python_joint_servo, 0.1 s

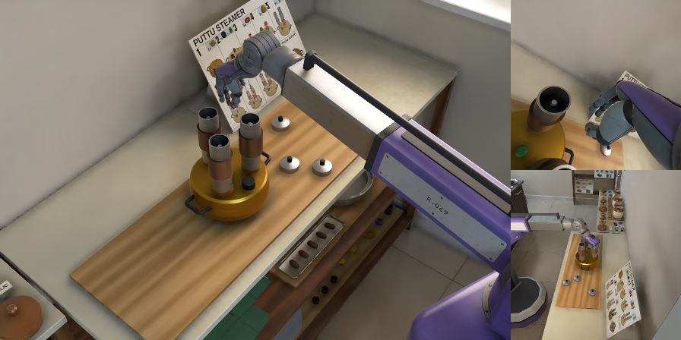R joints -15 98 219 -4 -60 6, 831 209 253, 1 0 -100, 99 16 1, 20, tips 15 30 122, 24 65 123, 6 65 123, -8 31 78, -18 32 70. Torso joints 700. Base. Camera -201 689 1148, 62 -33 -71, -48 -88 -1
arm.servo_j([-0.254, 1.705, 0.219, -0.063, -1.051, 0.109])
arm.gripper.move(0.020)
arm.move_thumb(0.015, 0.030, 0.122)
arm.move_index(0.024, 0.065, 0.123)
arm.move_middle(0.006, 0.065, 0.123)
arm.move_ring(-0.008, 0.031, 0.078)
arm.move_little(-0.018, 0.032, 0.070)
torso.move(0.700)
base.move(0.000, 0.000, 0.000)

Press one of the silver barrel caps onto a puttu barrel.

arm.servo_j([-0.190, 1.654, 0.224, -0.032, -0.999, 0.057])
arm.move_ring(-0.008, 0.030, 0.077)
arm.move_little(-0.018, 0.032, 0.071)
